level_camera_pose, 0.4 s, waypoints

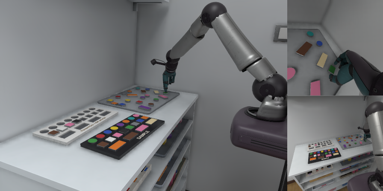R 146 322 1334, 0 100 0, -1 0 100, 22, tips 15 21 124, 15 73 125, 6 43 74, -10 40 66, -21 39 60. Base. Camera 362, 1 27 96, 100 -5 0
R537580583500600500499500600022t500500500i500500500m500500500r500500500l500500500 B500500500

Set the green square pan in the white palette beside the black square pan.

R538581585500600500501500600021i500499500l500500499
